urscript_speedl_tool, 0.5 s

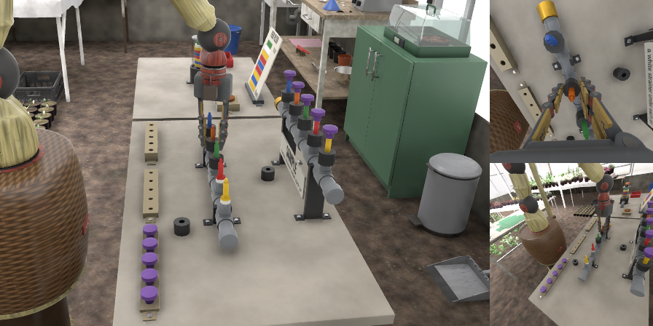R -63 592 1273, 0 100 0, 99 0 -13, 35. Camera 697, 2 46 89, 100 -4 0

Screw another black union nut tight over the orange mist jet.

speedl(in_tool([-0.002, 0.001, 0.001, 0.00, 0.01, 1.46]), a=5)
rq_move(167)
